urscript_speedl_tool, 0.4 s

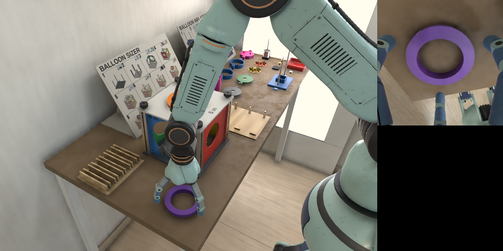R -18 654 527, 0 100 0, 98 1 20, 131, tips 0 -75 147, 64 37 148, -63 36 147. Base. Camera 690, 0 60 80, 100 0 0

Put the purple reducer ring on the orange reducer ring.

speedl(in_tool([0.000, 0.000, 0.034, -0.02, -0.01, -0.02]), a=5)
rq_move(29)
set_thumb([0.000, 0.011, 0.000])
set_index([-0.011, -0.006, 0.003])
set_middle([0.011, -0.006, 0.003])
set_base([0.000, 0.000, 0.000])
